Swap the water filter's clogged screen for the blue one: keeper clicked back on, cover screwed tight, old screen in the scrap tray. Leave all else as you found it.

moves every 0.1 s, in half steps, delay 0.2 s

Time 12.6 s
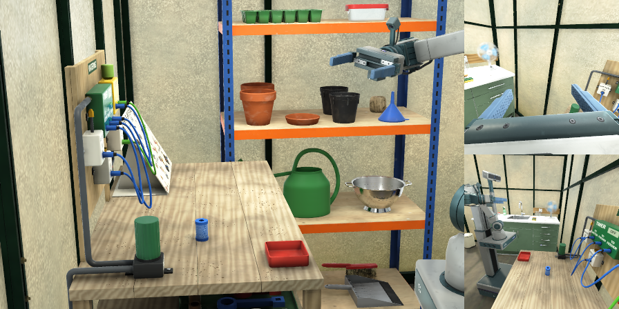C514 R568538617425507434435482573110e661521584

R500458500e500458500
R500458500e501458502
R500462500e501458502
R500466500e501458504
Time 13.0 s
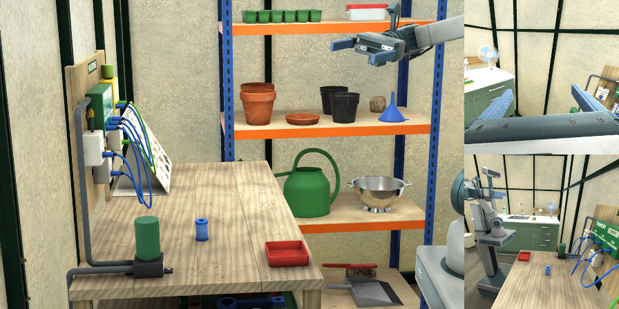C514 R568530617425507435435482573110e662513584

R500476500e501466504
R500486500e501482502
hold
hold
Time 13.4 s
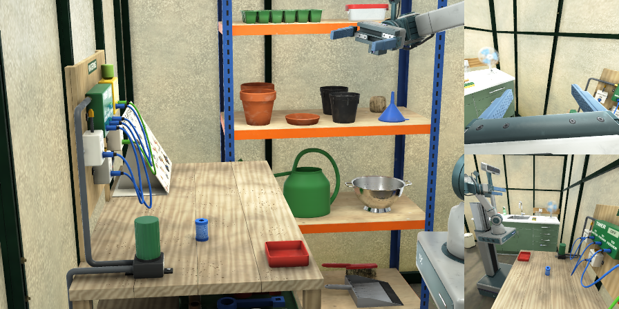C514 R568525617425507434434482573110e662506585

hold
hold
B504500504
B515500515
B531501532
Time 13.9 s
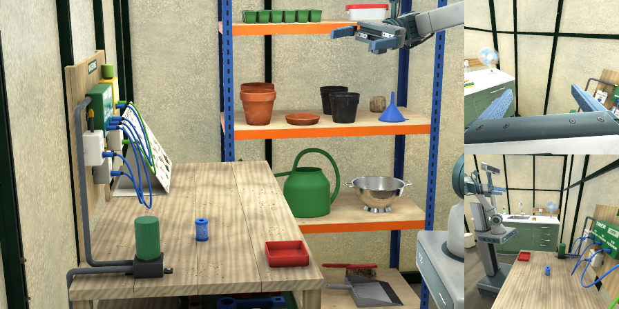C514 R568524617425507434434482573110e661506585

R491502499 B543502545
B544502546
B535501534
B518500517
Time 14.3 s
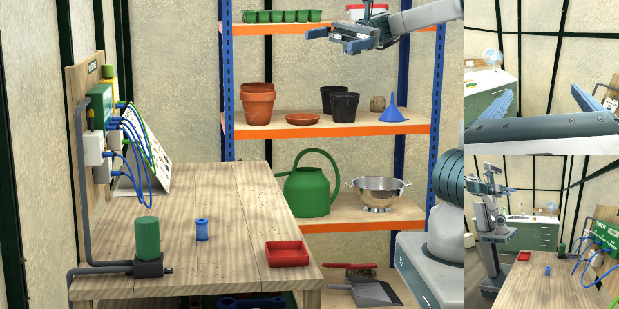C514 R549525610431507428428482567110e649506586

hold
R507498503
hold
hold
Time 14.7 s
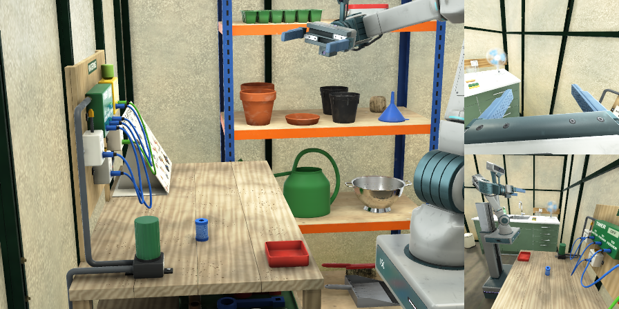C514 R541524606435507424425482563110e638506587

hold
hold
hold
hold
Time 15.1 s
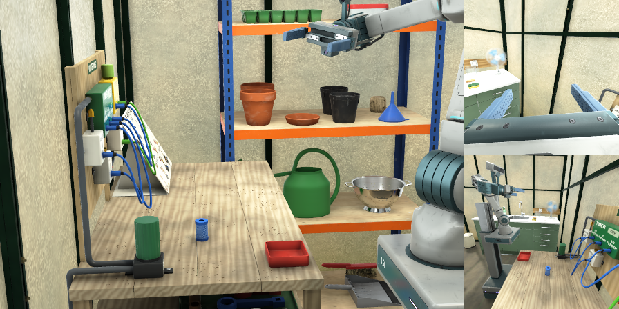C514 R540524606435507425425482563110e638506587

E497505
E486526
E471553
E459575
E459576
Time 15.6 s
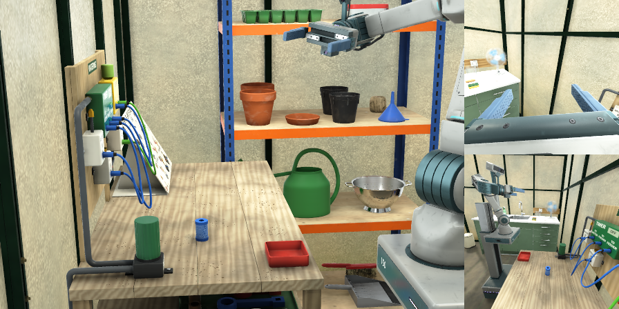C514 R540524606435507425425482563110e638506587

E470555
hold
hold
hold
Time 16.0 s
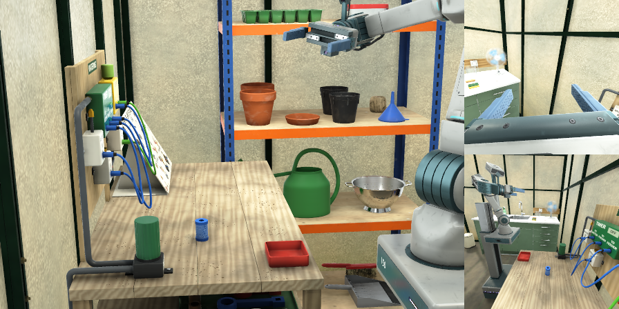C514 R540524606435507425425482563110e638506587

hold
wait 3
R499500498
R494496496502502495500
R487492490506504489500
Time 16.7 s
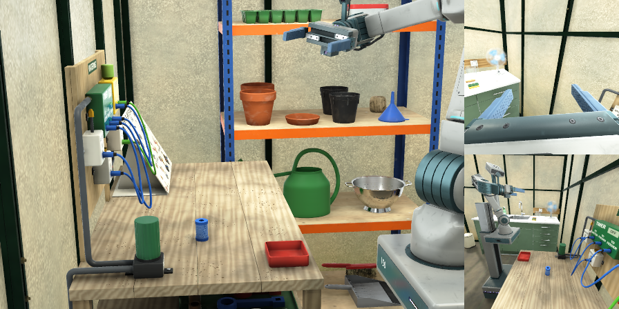C514 R540524606435507425425482563110e638506587

R479492485509506484500
R470494479509508479500e459476450
R461498479509508475500e442472441
R449508479509510468500e430474442
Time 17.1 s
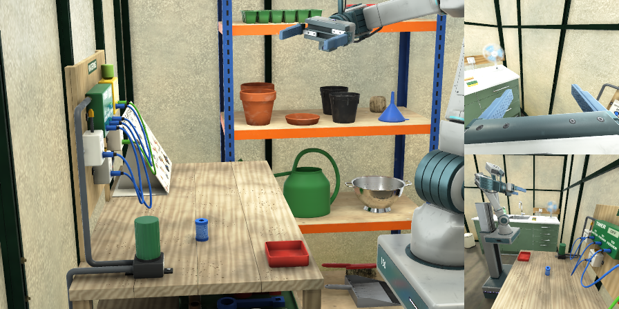C514 R536523603433518428426487566110e633502580

R440520483508512465500e419478448
R432534490506514461500e409484454
R428548498503514458500e399490467
R428560507498514458500
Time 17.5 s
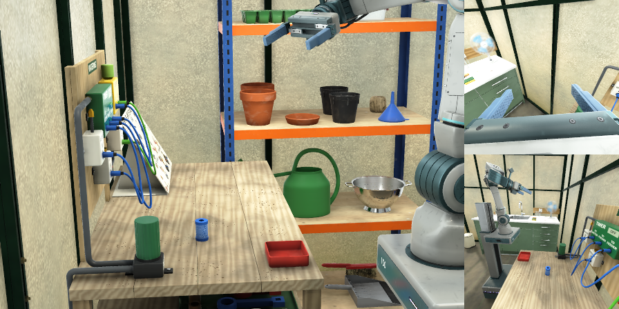C514 R524527600435538435430501571110e616498568

R431568516493516460500e399506495
R440572522492516462500e409512508
R450572526489514468500e421514518
R460566524489512472500e432516523
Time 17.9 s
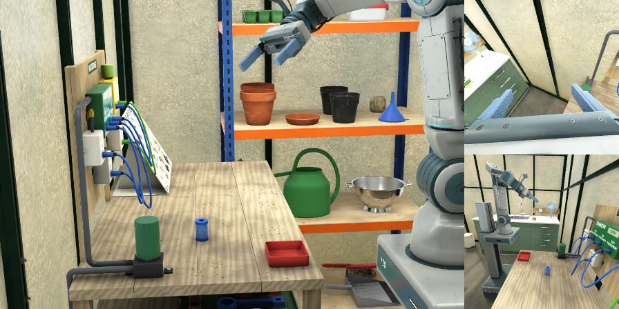C514 R510541603442555440441523578110e595498567

R468556523491510478500e446514521
R479542517493508483500e462512519
R489526511496504491500
R495512504499502496500
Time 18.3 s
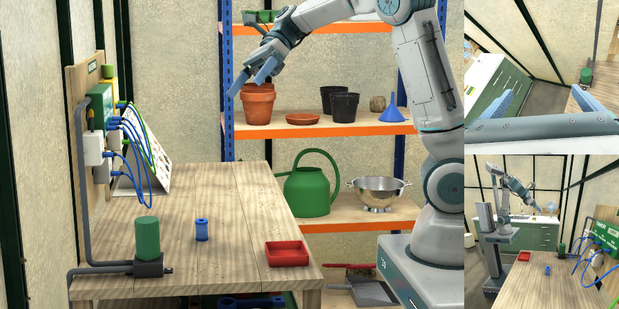C514 R503553607448560440452538579110e583501571

hold
hold
hold
hold
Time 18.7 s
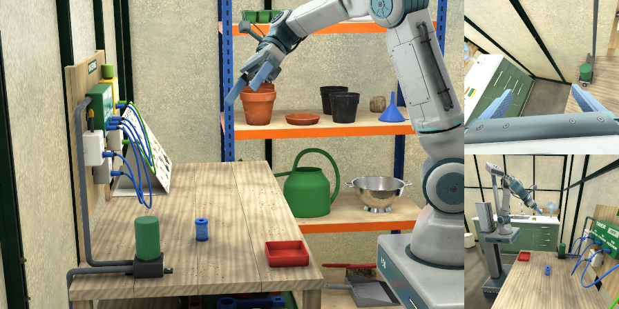C514 R503554608448560440454539579110e582502572

R500502500
R496510495500498496500
R492522490502494488500
R487536484505490481500e480508508
R483550479508486476500e474512510
R482560477510484470500e464516512
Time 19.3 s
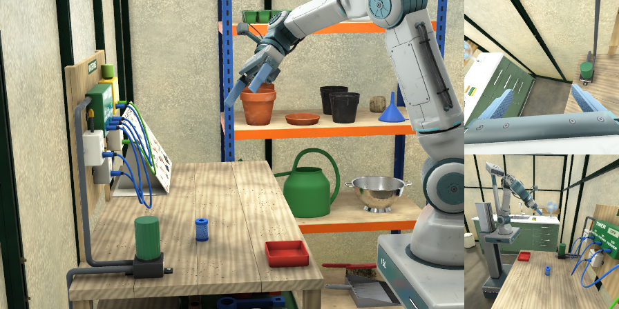C514 R502558607453564439454541578110e579503572

R482570475512480465500e456520513
R479576474516478464500e450524515
R478582477517476461500e445530520
R476586477521476461500e442536523
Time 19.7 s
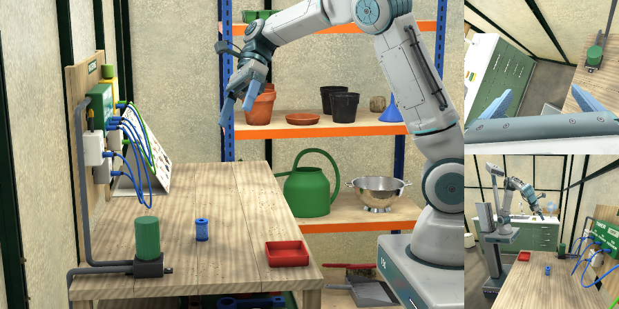C514 R498571601477576440453546576110e570507576

R474588482524474463500e441540525
R471586486525474466500e439544526
R466582490528474472500e441548530
R458578493528476478500e443554531
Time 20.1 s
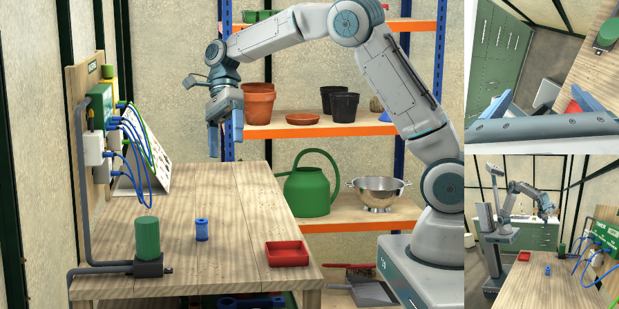C514 R493589597510587451452547574110e557515581

R451572496528478485500e447558534
R444566499527480492500e449560535
R438560501525482499500e454560535
R432552503524488506500e460560535
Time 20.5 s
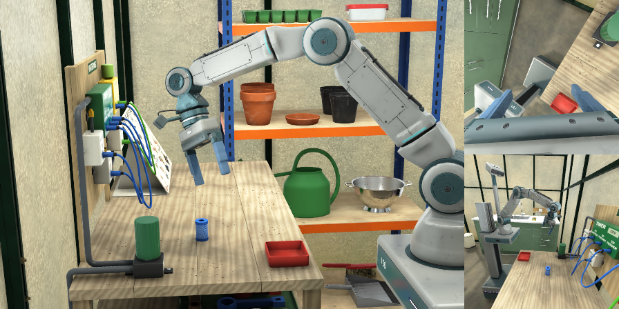C514 R484605595529591472446540574110e546527588

R429544506522492511500e465560537
R427536512519496514500e471560535
R429528515516502518500e475558534
R432522518514506518500e483556533
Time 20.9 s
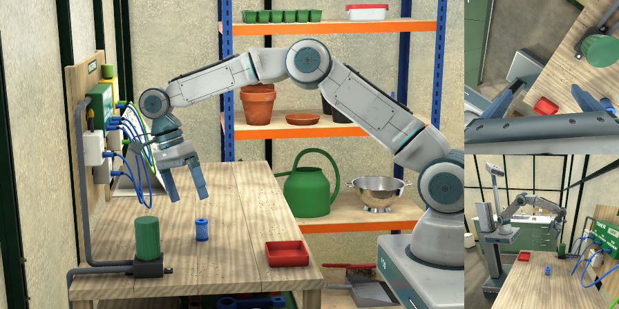C514 R470615596527596490438526574110e538540595

R438514522512510519500e487552531
R444510527508512520500e488546530
R451508528506512519500e493540526
R460506529505512517500e494534524
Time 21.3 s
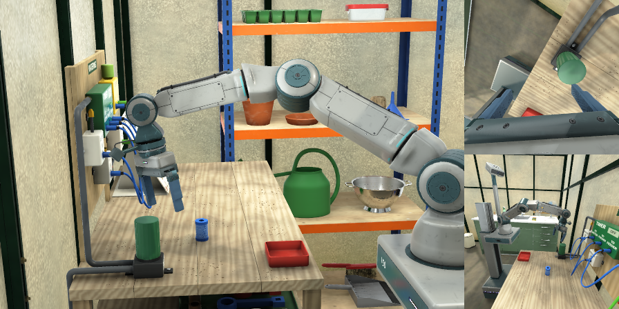C514 R456619600514599497440511579110e535552602

R468504528503512514500e495530519
R475502525502512510500e497524514
R481502518501508508500e497516508
R489502511502504506500e500510506
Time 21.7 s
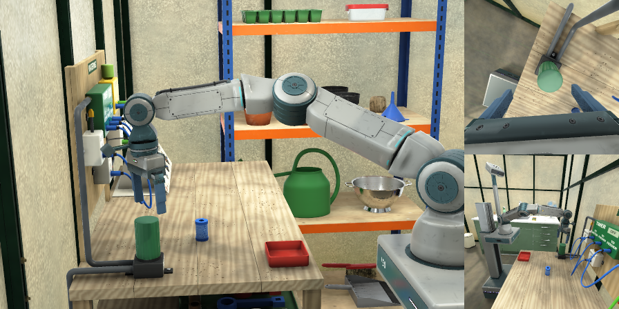C514 R448620606503600499447502585110e534558606

hold
hold
R500500500
hold
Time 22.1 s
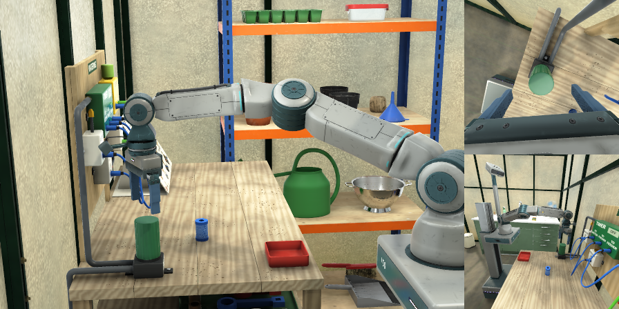C514 R446620608500600500449500586110e534560606

R500500500500502500470
R499518498
R501544497500500500500
R501564497
R500570500
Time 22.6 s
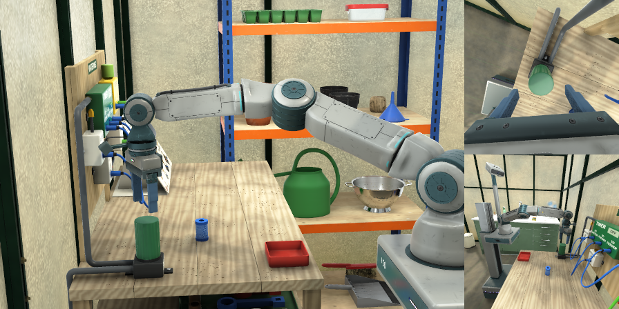C514 R445623608500600500450500587080e533561607

R500560500
R500544500
R500526500
hold
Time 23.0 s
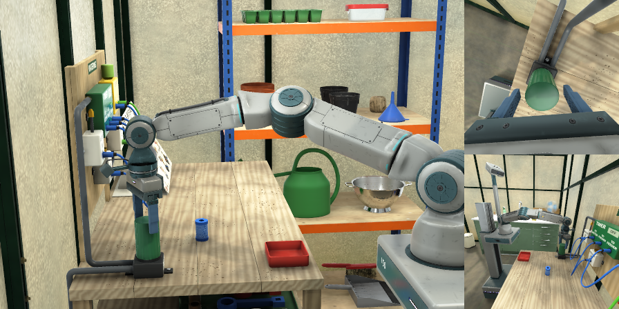C514 R445636608500600500450500586080e533565608

hold
R500498500500500500460
R500498500500500500460
R500500500500500500460
hold
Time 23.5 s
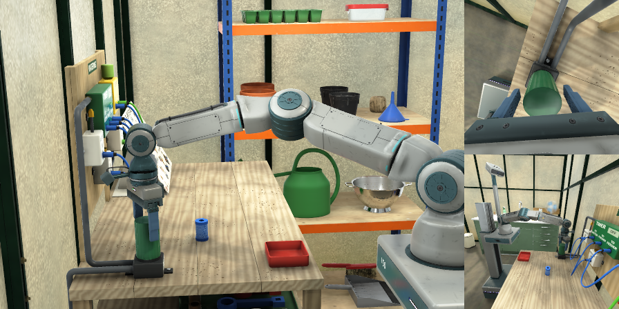C514 R446638608500600500450500586080e533566608

hold
R500500500500500500460
R502500499500500500490
R502500499500500500490
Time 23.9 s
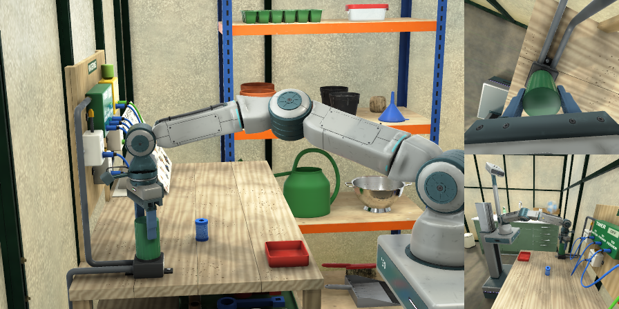C514 R445638608500600500450500586057e532566608

R502500499500500500490
Re502504506
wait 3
R502500499500456500500
R502500499499410498500
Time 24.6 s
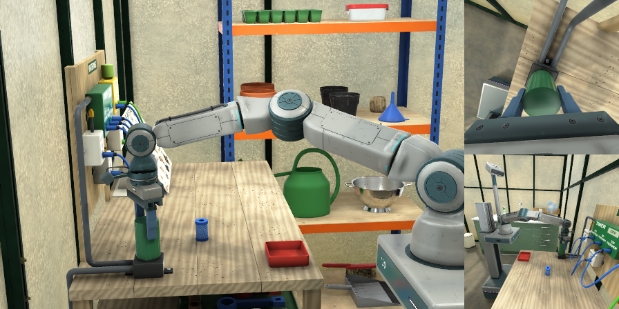C514 R445638608500600500450500586057e533566609

R502500499499388498500e502514510
R500500500499386498500
R500500500499388498500
R500500500499388496500e497516503
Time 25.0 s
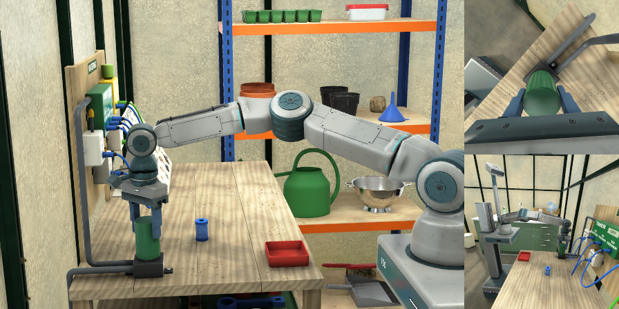C514 R446638608499600500410499543057e533568611

R498500501500388496500
R498500501500388496500e496518500
R498500501500390496500
R496500501500390496500
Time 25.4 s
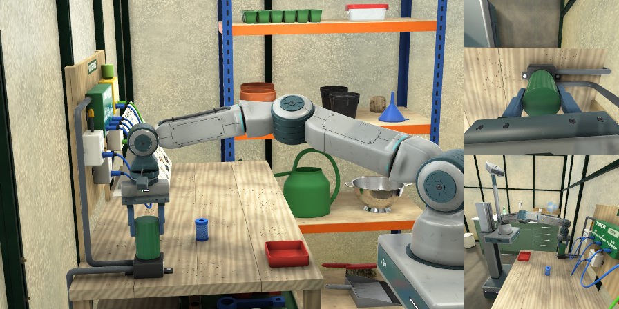C514 R446638608499600500407499464057e534570613

R496500501502388495500e491518495
R496500501503388497500
R496500500503388497500
R496500500503388497500e491512493
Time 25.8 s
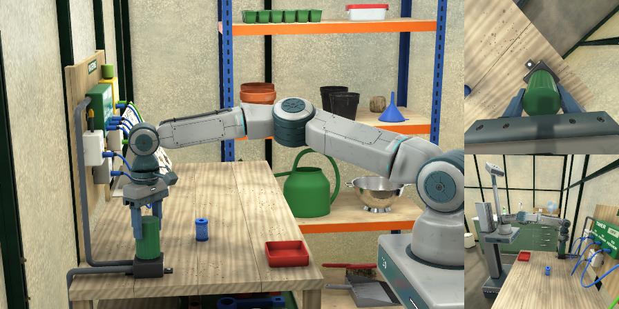C514 R446638608499600499461498408057e534573614

R496500500503388497500
R495500498503388497500
R495500498504388499500e491510495
R495500498504388499500
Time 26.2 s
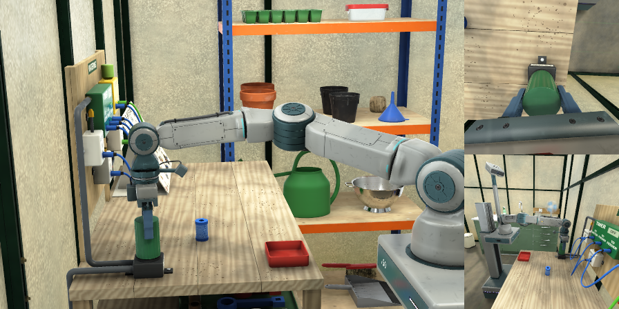C514 R446638608499600498539499408057e534574614

R494500496502388499500
R494500496502388499500e496508495
R496500495502388499500
R496500495502388499500
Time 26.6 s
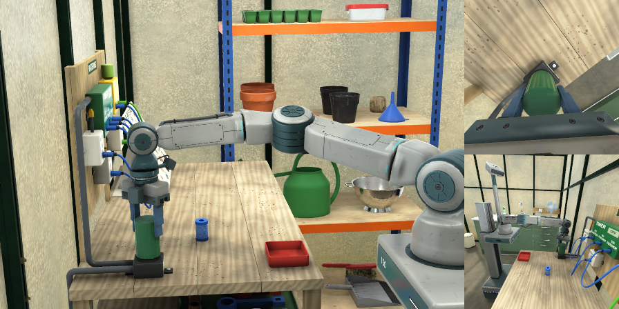C514 R446637609500600499593500464057e534576614

R498500494502388499500e497506499
R498500494502396499500
R498500494502432499500
hold
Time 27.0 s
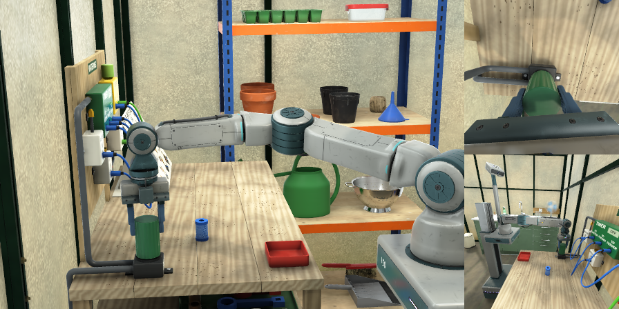C514 R446637609500600499591501541057e534577615

hold
R500500494502500499500
R500500500500500500500
hold
hold
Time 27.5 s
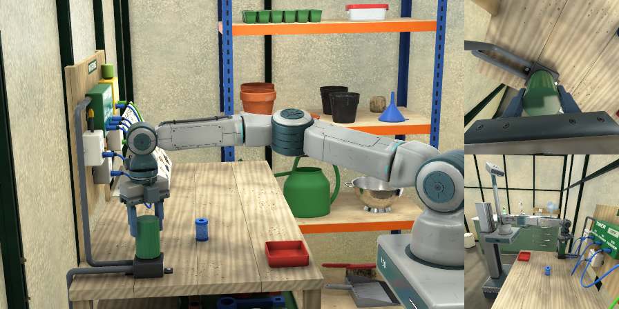C514 R445637609500600499581501559057e534577615

R499500498
R499500498500500500511
hold
R500500500500504500500
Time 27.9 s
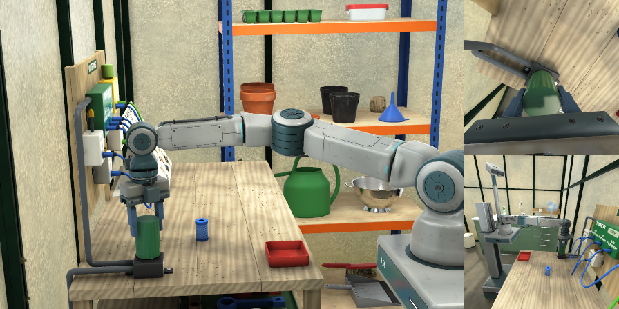C514 R445637609500600499580501559068e534577615

R502500499502536499500
R501500497502578499500
R500500496501604502500e497496499
R499500498501612502500
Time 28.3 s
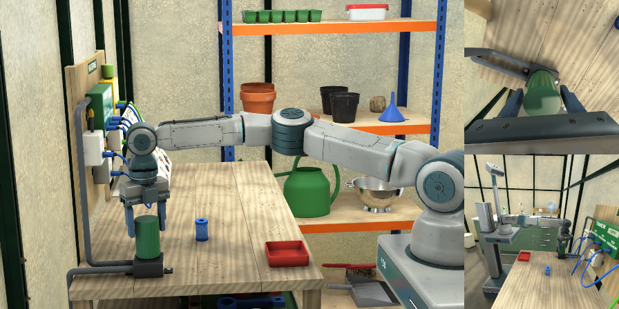C514 R446638608500600500593500536068e533576614

R501500502501612502500
R500498500501612502500e497490497
R500500500500612500500
R500500500500612500500
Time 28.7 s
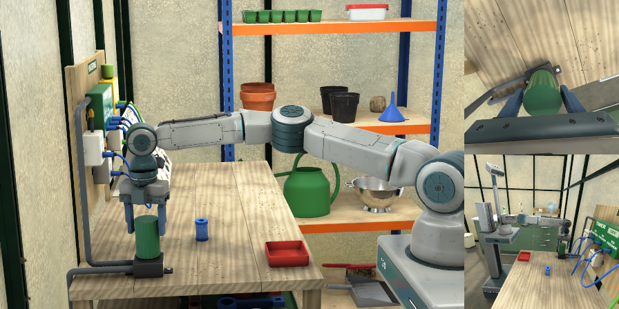C514 R445637608500600500591500458068e534575614

R500500500501612502500e499494498
R500498500501612502500
R501500502501612502500
R500498500501610502500e499492498
